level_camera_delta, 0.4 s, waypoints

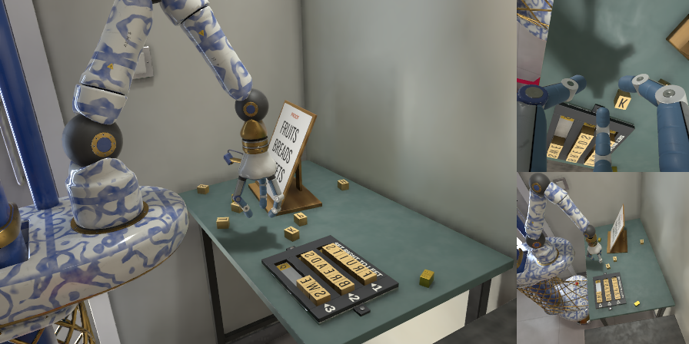R -27 441 883, 1 100 -1, 93 0 36, 44, tips 0 -30 147, 25 15 146, -27 15 146. Base. Camera 523, -3 36 93, 100 8 0

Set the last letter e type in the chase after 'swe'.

R459508612501539500500t500500500i500500500m500500500 B500500500
